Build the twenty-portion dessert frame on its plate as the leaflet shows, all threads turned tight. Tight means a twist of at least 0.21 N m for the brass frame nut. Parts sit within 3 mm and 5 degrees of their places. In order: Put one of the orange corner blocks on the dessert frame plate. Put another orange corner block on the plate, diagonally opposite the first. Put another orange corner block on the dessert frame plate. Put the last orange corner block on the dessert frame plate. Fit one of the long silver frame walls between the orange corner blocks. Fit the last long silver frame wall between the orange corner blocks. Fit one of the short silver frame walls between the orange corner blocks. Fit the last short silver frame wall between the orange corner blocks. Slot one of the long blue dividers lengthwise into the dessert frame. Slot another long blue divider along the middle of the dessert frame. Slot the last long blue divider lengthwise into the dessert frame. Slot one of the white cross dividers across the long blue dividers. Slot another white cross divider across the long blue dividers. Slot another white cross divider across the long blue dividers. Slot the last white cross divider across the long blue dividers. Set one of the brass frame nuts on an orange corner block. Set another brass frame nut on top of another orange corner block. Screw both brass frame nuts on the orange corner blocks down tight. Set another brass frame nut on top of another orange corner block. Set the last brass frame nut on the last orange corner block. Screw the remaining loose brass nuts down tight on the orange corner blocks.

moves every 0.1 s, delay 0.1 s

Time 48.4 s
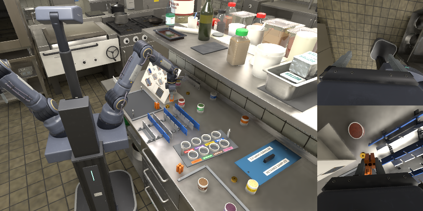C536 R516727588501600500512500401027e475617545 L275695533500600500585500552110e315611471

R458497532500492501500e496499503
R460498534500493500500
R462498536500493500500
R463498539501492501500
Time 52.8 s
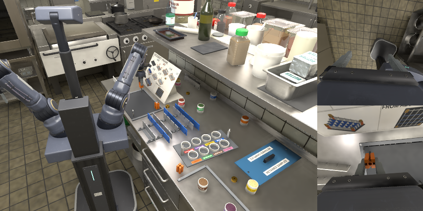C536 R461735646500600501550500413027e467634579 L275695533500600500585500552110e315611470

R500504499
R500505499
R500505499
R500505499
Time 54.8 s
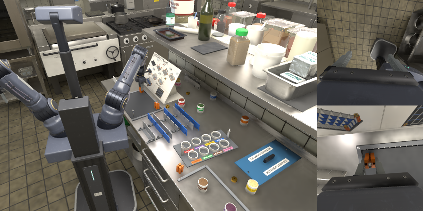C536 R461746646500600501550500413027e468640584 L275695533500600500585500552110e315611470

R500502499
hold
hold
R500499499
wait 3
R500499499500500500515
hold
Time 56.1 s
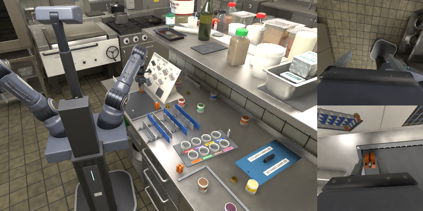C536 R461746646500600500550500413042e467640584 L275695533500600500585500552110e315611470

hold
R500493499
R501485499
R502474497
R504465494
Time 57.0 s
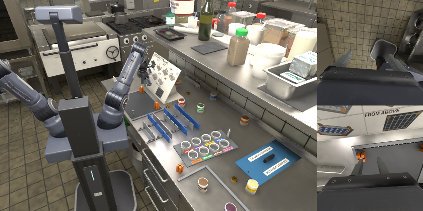C536 R471731635500600500546500411042e470628571 L275695533500600500585500552110e315611470

R535499463500505500500
R535500463500505500500
R535500463500505500500
R535499463500505500500
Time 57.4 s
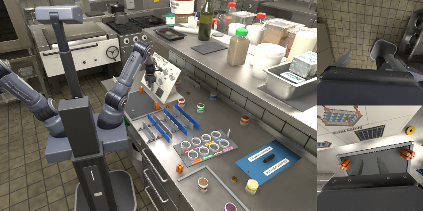C536 R486732620500600500539500408042e474623560 L275695533500600500585500553110e315611471

R536499462500505500500
R536499463500505500500e508495480
R536499463499505500500
R535499463499505500500
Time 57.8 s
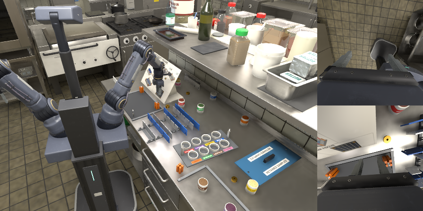C536 R502731603500600500532500405042e476620551 L275695533500600500585500552110e315611471

R533500465500504500500
R533500465500504500500
R528499470500504500500
R523499476500503500500
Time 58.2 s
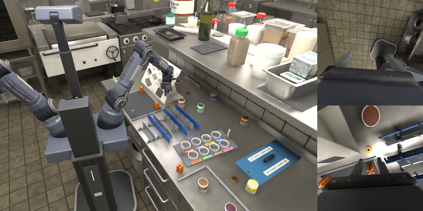C536 R516731589500600500526500403042e478619546 L275695533500600500585500553110e315611471

R517499482500502499500
R511500488500502499500
hold
R501499498
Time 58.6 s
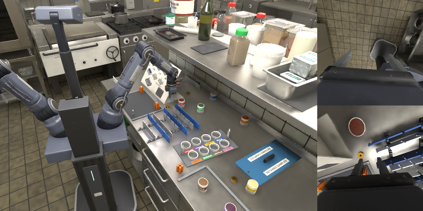C536 R522731583500600500523500403042e479619545 L275695533500600500585500552110e315611471

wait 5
R499500500
R499500501
hold
hold
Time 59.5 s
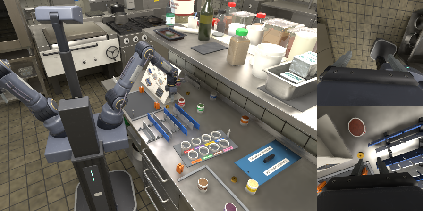C536 R521731583501600500523500403042e479620545 L275695533500600500585500552110e315611471

hold
B500500498
B501502492
B503504484
R499499499 B504505475
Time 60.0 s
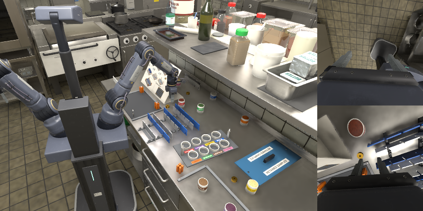C536 R522732581500600500522500402042e479620543 L276695535500600500586500551110e314611473

B505507465
B507509456
B508511449
B509512443
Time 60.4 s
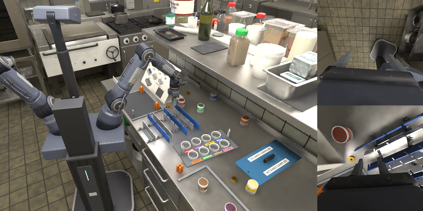C536 R527731567500600500510500401042e480620533 L277695550500600500591500541110e307611484

B510513436
B512514431
B512516427
B513516423
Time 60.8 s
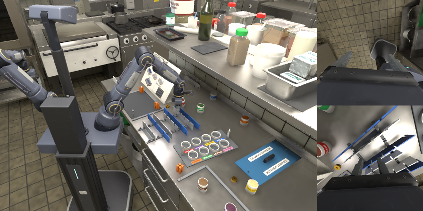C536 R532731541500600500490500400042e478620517 L283695574500600500598500522110e299611505

B513517420
B513517419
B513516419
B513516422
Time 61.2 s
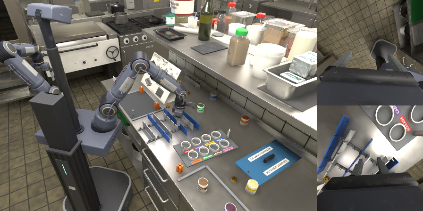C536 R530731509500600500466500406042e472620498 L296695602500600500600500497110e296611531

B513516424
B512515427
B511514431
B510513437
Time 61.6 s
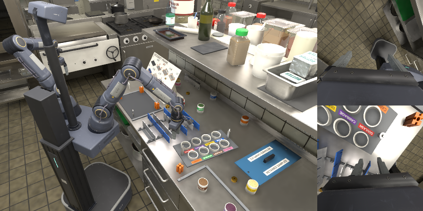C536 R521731481500600500446500416042e463620483 L315695624500600500597500475110e298611555

B510512441
B508511449
B507510456
B505507465
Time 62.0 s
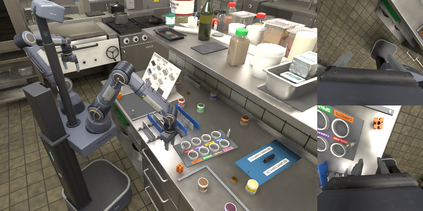C536 R511731461500600500432500426042e454620474 L332695638500600500591500459110e303611571

B504505473
B503504484
B501502492
hold
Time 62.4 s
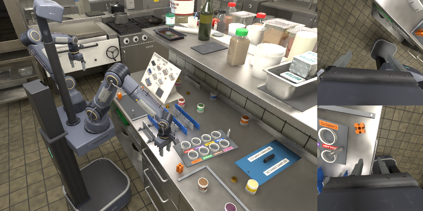C536 R506731454500600500427500431042e451619471 L340695642500600500588500452110e305611576

hold
hold
hold
R505499497
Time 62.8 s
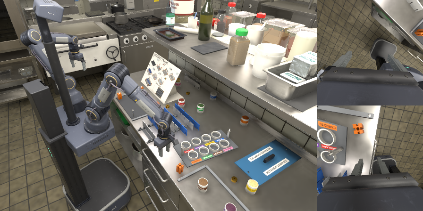C536 R506731453500600500427500431042e451619471 L340695642500600500588500452110e305611576

R513499493
R522500488
R528500485
R531500483
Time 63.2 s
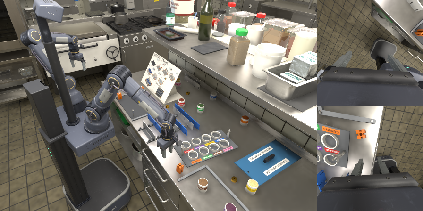C536 R513731450500600500427500431042e457624469 L340695642500600500588500452110e305611576

R530500484
R526502486
R518505490
R510507494
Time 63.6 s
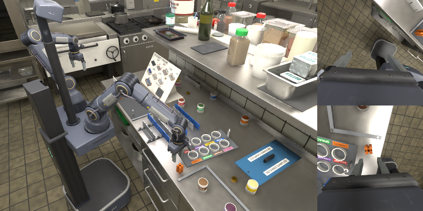C536 R525732443500600500427500431042e464632466 L340695642500600500588500452110e305611576

R504507497
R500504499
R499501500
R499500500500499500500
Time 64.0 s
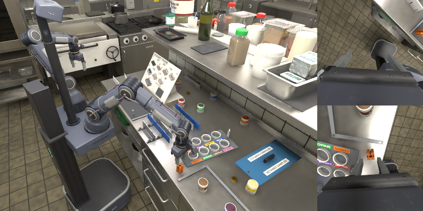C536 R527735442500600500427500431042e466634466 L340695642500600500588500452110e305611576

hold
hold
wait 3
R498498500
hold
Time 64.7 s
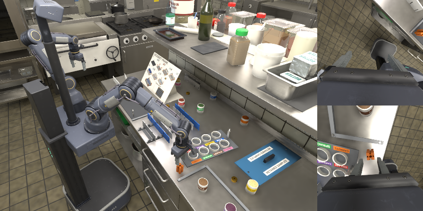C536 R527735442500600500428500431042e466634466 L340695642500600500588500452110e305611576

hold
hold
R499508499
R499518499
R499524499
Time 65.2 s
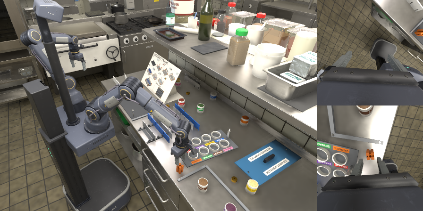C536 R527738442500600500428500431042e467636465 L340695642500600500588500452110e305611576

R499524499
R499520500
R499515500
R499508500
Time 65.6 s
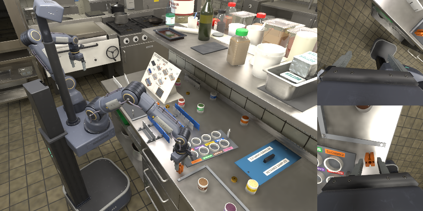C536 R527748441500600500428500431042e470640464 L340695642500600500588500452110e305611576

hold
hold
R499498500500500500477
hold
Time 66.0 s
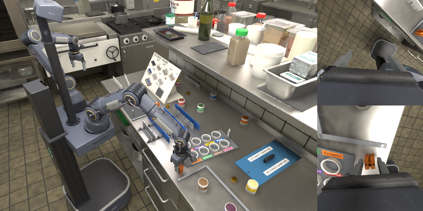C536 R527749441500600500428500431042e470641464 L340695642500600500588500452110e305611576

R499499500
hold
hold
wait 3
R499490501
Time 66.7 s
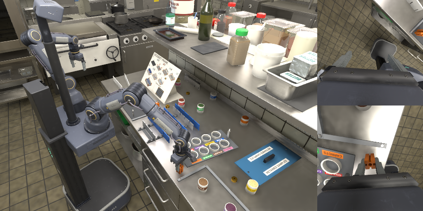C536 R527749441500600500428500431027e470641464 L340695642500600500588500452110e305611576

R499479501
R499467500
R498459501
R496457508
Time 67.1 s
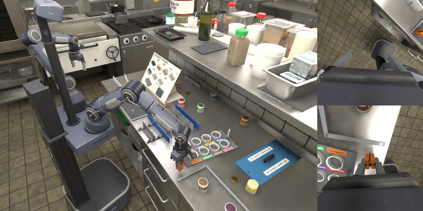C536 R527739441500600500428500431027e466634466 L340695642500600500588500452110e305611576

R492463517500501500500e481478508
R486476531500502500500
R481491543500502500500
R480498549500502500500
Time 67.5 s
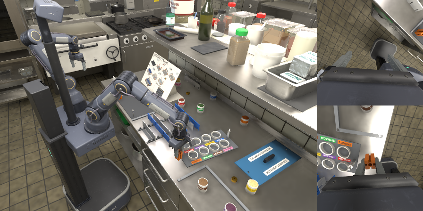C536 R523726451500600499426500432027e458624471 L340695642500600500588500452110e305611576

R479499550501503500500
R479499550501503500500
R479499550501503500500
R479499549500502501500
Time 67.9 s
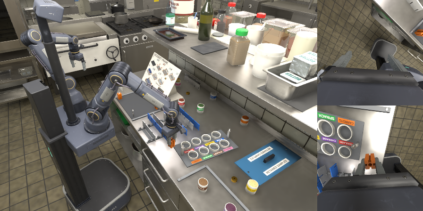C536 R514726474501600500424500435027e452618477 L340695642500600500588500452110e305611576

R479500549500502501500
R478500549500503500500
R477499547501503500500
R475499547501503500500
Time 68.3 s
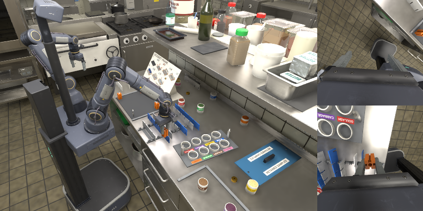C536 R505726495500600499421500438027e448615481 L340695642500600500588500452110e305611576

R473499545
R469499545500502500500
R467500543500503501500
R466500541501503501500
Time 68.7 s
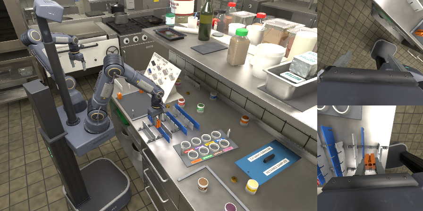C536 R492726515501600499419500441027e445613484 L340695642500600500588500452110e305611576

R465500539501503500500
R464499539500503500500
R463499539500503500500e506501509
R463500539501503500500
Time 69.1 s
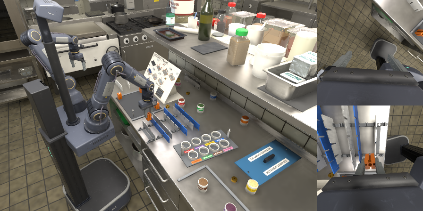C536 R477726533501600499417500445027e446612488 L340695642500600500588500452110e305611576

R463500539501503501500
R464499538500502501500
R466499536500502500500
R471500532501502500500
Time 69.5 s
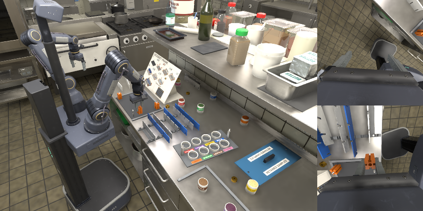C536 R463726548500600499415500448027e449613494 L340695642500600500588500452110e305611576

R477501525501502500500
R485504516
R492507507
R496505502
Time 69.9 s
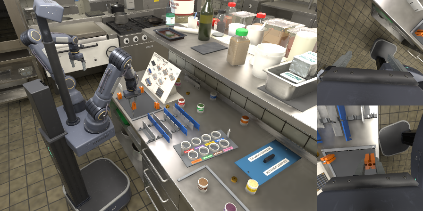C536 R453727560501600500414500450027e452614504 L340695642500600500588500452110e305611576

hold
hold
hold
hold
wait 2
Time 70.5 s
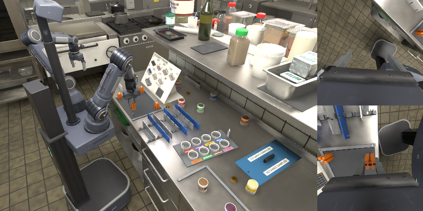C536 R452728560500600500414500450027e452614505 L340695642500600500588500452110e305611576

R501499498
R502500498
hold
hold
R499499499
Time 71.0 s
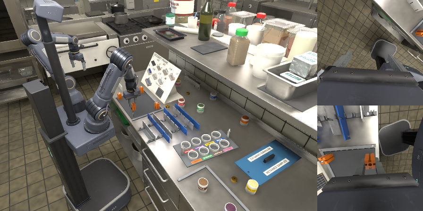C536 R453728560501600500414500450027e452614505 L340695642500600500588500452110e305611576

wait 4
R498501503500501501500
R496504506
R496505505
R497505503
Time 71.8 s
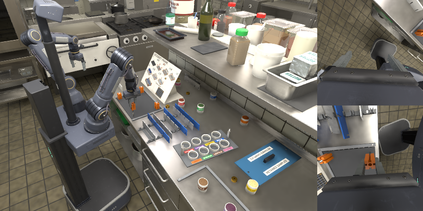C536 R452730562500600500413499451027e453615508 L340695642500600500588500452110e305611576

R499505501
R500506500
R499509499
R499512499
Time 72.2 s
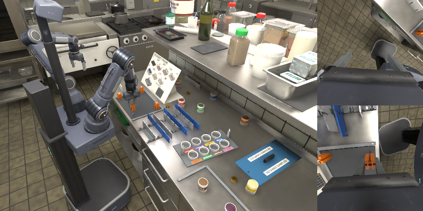C536 R451733563500600500413500451027e454616510 L340695642500600500588500452110e305611576

R500515499e509507510
R500518499e510509512
R499518499
R499517499
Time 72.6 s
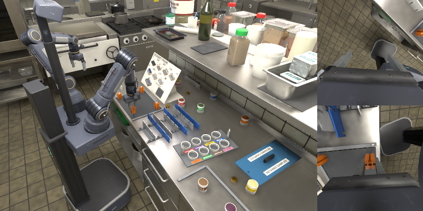C536 R451740563499600500413499451027e458620516 L340695642500600500588500452110e305611576

R500513499
R500510499
R499507499
R500506499
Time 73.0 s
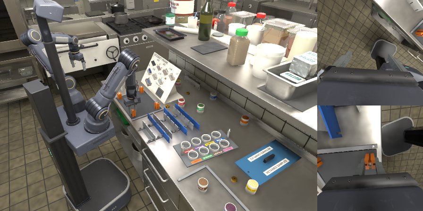C536 R451746563499600500413499451027e459622520 L340695642500600500588500452110e305611576

R500503499
hold
hold
R500500499500500500515
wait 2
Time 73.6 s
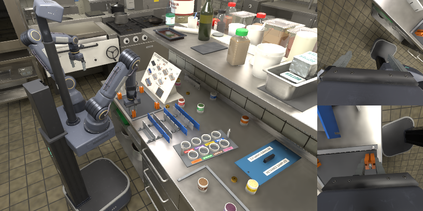C536 R451747563500600500413500451027e459622521 L340695642500600500588500452110e305611576

hold
hold
R499500499
R499495499
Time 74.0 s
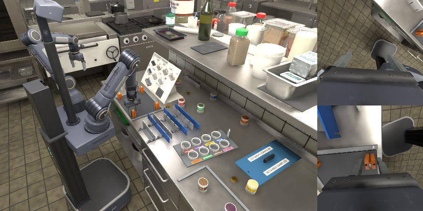C536 R451747563500600500413500451042e459623521 L340695642500600500588500452110e305611576

R499486499
R501475499
R505467498
R516469497500500500478
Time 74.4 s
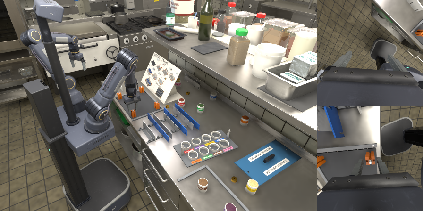C536 R452737562500600500413500451042e456618513 L340695642500600500588500452110e305611576

R533481495
R547491493
R551497492
R551499492
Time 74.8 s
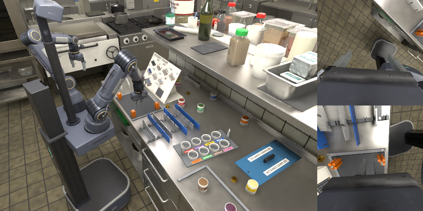C536 R471732560499600500413499450020e458619505 L340695642500600500588500452110e305611576

R550500493
R550500493
R550500492
R551500492
